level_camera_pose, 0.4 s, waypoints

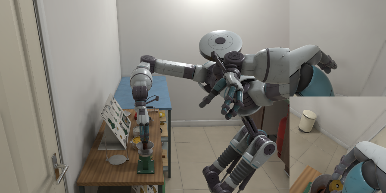R -22 678 1243, 0 100 0, -2 0 -100, 22, tips 22 36 153, 33 79 155, 8 78 154. L 237 342 824, -66 66 -35, -34 15 93, 119, tips 21 14 152, 30 -130 154, 6 -130 154. Base. Camera 1683, -1 33 94, 100 3 0
R494669561500600500498500400022t500500500i500500500m500500500 L559585456434566465466515593119t500500500i500500500m500500500 B500500500

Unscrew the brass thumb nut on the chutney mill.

R495669561501600501553500415007t501520494i499488496m500492497
